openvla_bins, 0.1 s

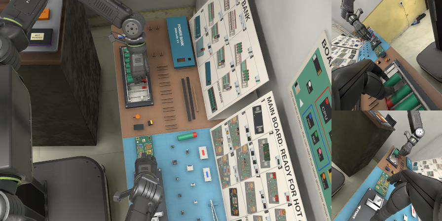R -72 197 1228, -1 40 92, -7 -91 40, 81, tips 13 -10 103, 18 89 104, 3 90 105, -11 90 102, -24 88 86. L -102 -113 1402, -1 39 92, -14 -91 39, 6, tips 13 -27 104, 13 -53 105, 5 -38 53, -9 -35 47, -18 -35 43. Base. Camera 2140, 1 -40 -92

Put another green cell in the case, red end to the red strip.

128 128 128 128 128 128 255 128 128 128 128 128 128 128 128 128 128 128 128 128 128 128 128 128 128 128 131 129 0 128 128 128 128 128 128 128 128 128 128 128 128 128 128 128 128 128 128
